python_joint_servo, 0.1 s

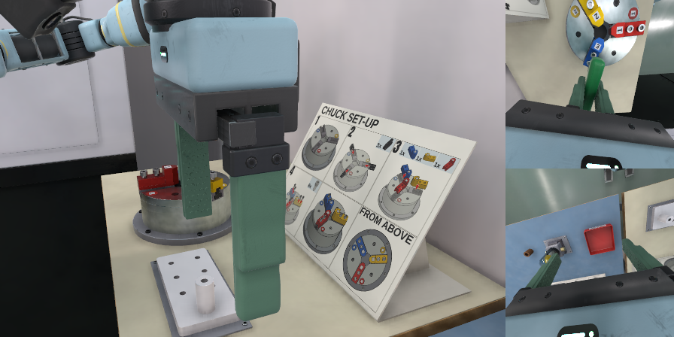R joints 4 113 16 125 -66 85 -142, 312 -388 300, 0 0 -100, 0 100 0, 110. L joints 104 60 -81 98 -86 102 -68, 458 358 272, 1 -1 -100, -95 30 -1, 17. Torso joints 510. Base. Camera 255 -598 413, 34 89 -31, 93 -36 -2
right.servo_j([0.066, 1.968, 0.277, 2.181, -1.153, 1.477, -2.476])
right.gripper.move(0.110)
left.servo_j([1.815, 1.040, -1.413, 1.706, -1.498, 1.778, -1.195])
left.gripper.move(0.017)
torso.move(0.510)
base.move(0.000, 0.000, 0.000)

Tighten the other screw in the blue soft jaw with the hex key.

right.servo_j([0.071, 1.966, 0.277, 2.182, -1.152, 1.480, -2.475])
left.servo_j([1.839, 1.040, -1.439, 1.711, -1.487, 1.767, -0.744])
left.gripper.move(0.000)
